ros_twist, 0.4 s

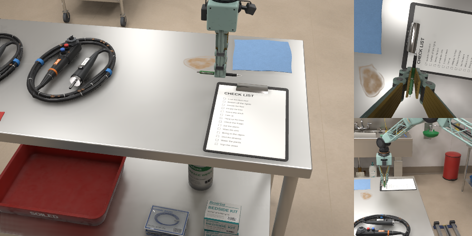R 798 -635 83, 1 1 -100, -100 -1 -1, 8. Base. Camera -273 -725 821, 74 16 -66, 19 -98 -3

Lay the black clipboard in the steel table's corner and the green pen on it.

twist: {linear: {x: -0.174, y: -0.165, z: -0.011}, angular: {x: 0.00, y: 0.00, z: 0.00}}
gripper: {position: 0.000}
cmd_vel: {linear: {x: 0.000, y: 0.000}, angular: {z: 0.000}}
